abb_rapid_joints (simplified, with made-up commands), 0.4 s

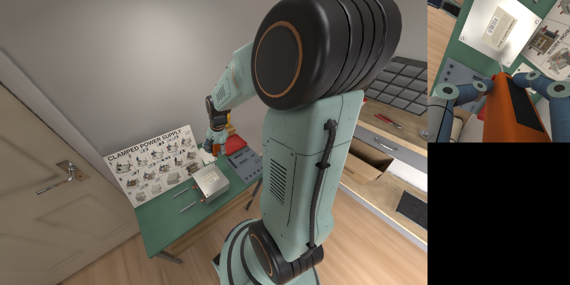R joints 14 10 121 2 43 -15, 387 -93 247, 2 0 -100, 100 1 2, 33, tips 0 -15 144, 26 14 145, -25 14 145. Torso joints 317. Base. Camera 35 165 769, 56 -39 -73, -57 -82 0
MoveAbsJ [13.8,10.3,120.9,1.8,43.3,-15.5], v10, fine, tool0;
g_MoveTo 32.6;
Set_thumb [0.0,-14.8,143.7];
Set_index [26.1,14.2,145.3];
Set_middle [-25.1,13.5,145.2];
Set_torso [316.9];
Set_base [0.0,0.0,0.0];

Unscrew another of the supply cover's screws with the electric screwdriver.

MoveAbsJ [14.1,10.9,120.5,2.9,41.6,-16.7], v30, fine, tool0;
g_MoveTo 17.6;
Set_thumb [0.0,9.3,128.3];
Set_index [-10.3,-5.7,122.2];
Set_middle [11.0,-6.4,121.3];
